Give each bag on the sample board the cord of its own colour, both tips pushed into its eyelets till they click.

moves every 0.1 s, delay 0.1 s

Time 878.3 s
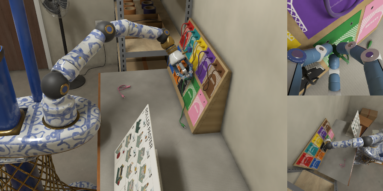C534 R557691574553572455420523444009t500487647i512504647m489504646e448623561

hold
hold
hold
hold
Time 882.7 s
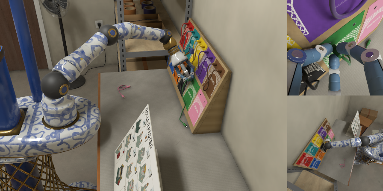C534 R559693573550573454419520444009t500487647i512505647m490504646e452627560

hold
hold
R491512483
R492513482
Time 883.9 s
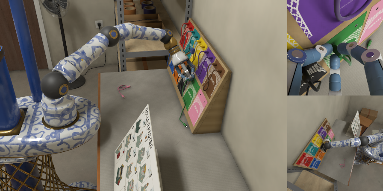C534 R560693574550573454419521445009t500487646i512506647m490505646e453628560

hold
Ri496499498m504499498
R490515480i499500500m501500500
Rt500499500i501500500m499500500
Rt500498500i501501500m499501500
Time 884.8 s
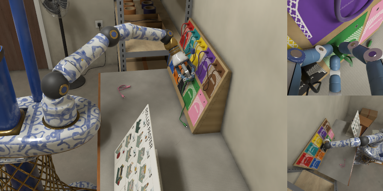C534 R560693574550573454419521445013t500487645i514507647m487507646e453628560

Rt500491503
Rt500490503
R491511484498500500500t500490504
R493506490501494493500t500489504
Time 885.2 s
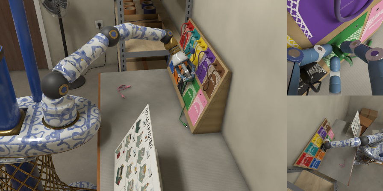C534 R560693574550573454419521445017t500486644i517509647m485508647e453628560

R493502494504490489500t500488505
R492503493505488487500t500488504
R494504493507483482500t500490503
R494505495510479478500
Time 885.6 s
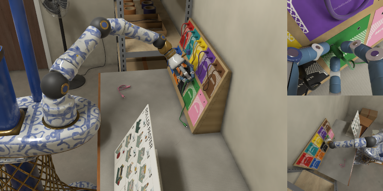C534 R559693572566567467432536436021t500480647i517509647m485509647e441618563

R493507495510478478500
R493505496508481481500t500499501
R494501499505489489500t500507499
R497501499t500508498i499500499
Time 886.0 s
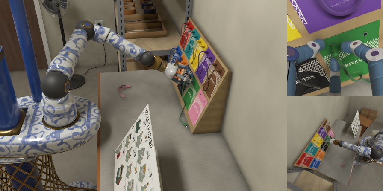C534 R558694571589545500468562428026t500473649i517509647m485509647e421631577

Rt500506498
Rt500503499
hold
hold
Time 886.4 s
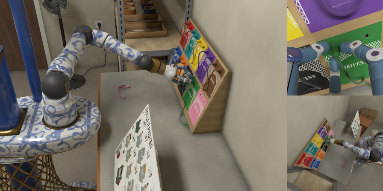C534 R558694571591542503472564428020t500481647i516509646m485509647e420635578

R496502499
R495502499
hold
hold
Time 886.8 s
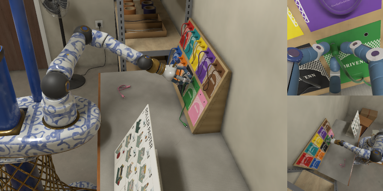C534 R557694571591542503472564428020t500482647i516509646m485509647e419635578

Rt500501500m501499500
Rt500505500i496498500m504498500
Rt500505500
Rt500505500i496498500m505497500
Rt500504500i496498500
Rt500503499i497498499m504498498
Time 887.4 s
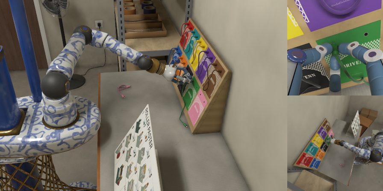C534 R557694571591542503472564428011t500487647i512507646m488507647e419635578

Rt500506496i493496495m508495494
Rt500509494i490494493m512493492
hold
Ri490495495
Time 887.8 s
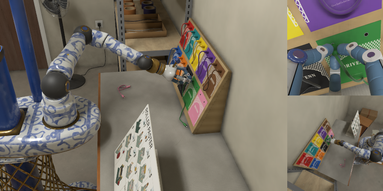C534 R557694571591542503472564428008t500488646i511506645m490506646e419635578

Rt500509496i489494494m512493493
R498502500t500511495i487493493m514492492
R499502500t500509496i489494494m512493493
R501503500t500508496i490495495m510494494
R502503500i490495494m511493493
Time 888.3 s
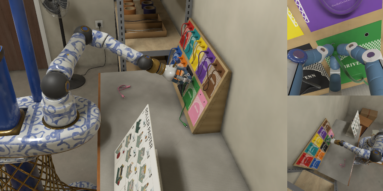C534 R558694571591542503472564428007t500489646i510506645m490506646e419635578

R503504500t500510495i488494493m513492492
R504504500t500511494i486492492m515491491
R504504500t500512494i486492491m515490490
R504504500
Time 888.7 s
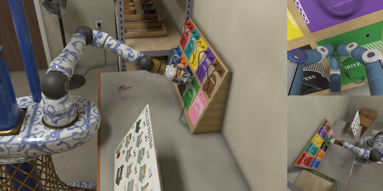C534 R559695571591542503472564429006t500489645i510506645m490506646e420636578

hold
Ri486492492
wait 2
R497502498
R493501496
